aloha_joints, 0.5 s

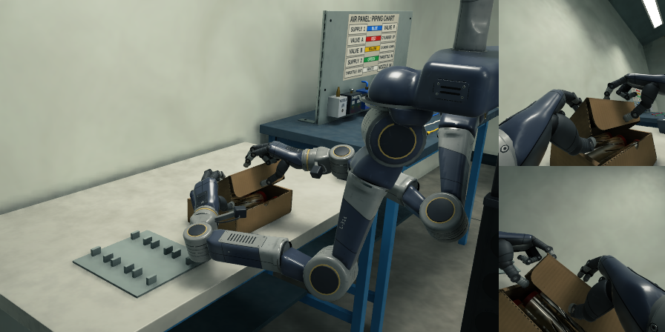R joints -99 41 99 107 26 -31 -66, 531 17 154, 69 25 -67, 64 23 74, 52, tips 15 10 125, 24 77 125, 6 77 125, -10 40 66, -22 39 59. L joints 32 20 -21 66 113 -70 -68, 552 121 119, 24 -92 -31, -60 11 -79, 62, tips 17 -10 125, 23 -88 125, 7 -88 125, -10 -40 66, -21 -39 59. Torso joints 542. Base. Camera -277 1097 610, 58 -75 -31, -78 -62 4
[0.561, 0.356, -0.366, 1.146, 1.975, -1.222, -1.184, 0.65, 0.017, -0.010, 0.125, 0.023, -0.088, 0.125, 0.007, -0.088, 0.125, -0.010, -0.040, 0.066, -0.021, -0.039, 0.059, -1.726, 0.715, 1.724, 1.871, 0.454, -0.545, -1.155, 0.54, 0.015, 0.010, 0.125, 0.024, 0.077, 0.125, 0.006, 0.077, 0.125, -0.010, 0.040, 0.066, -0.022, 0.039, 0.059, 0.542, 0.000, 0.000, 0.000]

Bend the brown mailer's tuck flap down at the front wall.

[0.561, 0.356, -0.367, 1.144, 1.975, -1.221, -1.184, 0.70, 0.015, -0.006, 0.125, 0.023, -0.087, 0.125, 0.007, -0.087, 0.125, -0.010, -0.040, 0.066, -0.021, -0.039, 0.059, -1.720, 0.706, 1.718, 1.865, 0.465, -0.540, -1.158, 0.33, 0.013, 0.020, 0.125, 0.024, 0.077, 0.125, 0.006, 0.077, 0.125, -0.010, 0.040, 0.066, -0.021, 0.039, 0.059, 0.542, 0.000, 0.000, 0.000]
